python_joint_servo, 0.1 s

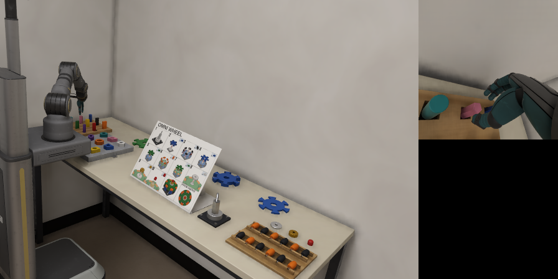R joints -50 56 -3 67 17 20 -19, 455 477 896, 0 0 -100, 58 81 0, 40, tips 13 13 105, 18 65 105, 3 66 105. Torso joints 589. Base. Camera -736 -1536 1597, 74 59 -33, 65 -75 13
arm.servo_j([-0.870, 0.985, -0.052, 1.169, 0.290, 0.357, -0.335])
arm.gripper.move(0.040)
arm.move_thumb(0.013, 0.013, 0.105)
arm.move_index(0.018, 0.065, 0.105)
arm.move_middle(0.003, 0.066, 0.105)
torso.move(0.589)
base.move(0.000, 0.000, 0.000)

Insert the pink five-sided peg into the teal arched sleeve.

arm.servo_j([-0.863, 1.013, -0.045, 1.152, 0.291, 0.346, -0.342])
arm.gripper.move(0.036)
arm.move_thumb(0.013, 0.016, 0.105)
arm.move_index(0.018, 0.062, 0.105)
arm.move_middle(0.003, 0.063, 0.105)
